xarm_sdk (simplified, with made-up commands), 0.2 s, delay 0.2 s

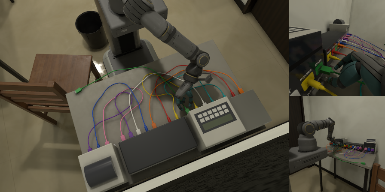R 626 75 50, 67 0 -75, 0 -100 1, 15, tips 12 20 104, 12 59 105, 5 37 62. Base. Camera 845 -157 974, -34 9 -94, 37 93 -5
arm.set_servo_cartesian([625.9, 74.9, 49.7, 179.5, -41.8, 0.4])
arm.set_gripper_position(158)
arm.move_thumb(12.2, 20.2, 104.1)
arm.move_index(12.5, 58.9, 105.1)
arm.move_middle(5.4, 36.7, 62.2)
base.move(0.0, 0.0, 0.0)

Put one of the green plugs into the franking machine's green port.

arm.set_servo_cartesian([626.6, 72.6, 49.0, 180.1, -42.0, -0.5])
arm.set_gripper_position(66)
arm.move_thumb(12.3, 25.8, 104.1)
arm.move_index(12.5, 51.6, 105.2)
arm.move_middle(5.4, 36.9, 62.3)
base.move(0.1, 0.0, 0.0)
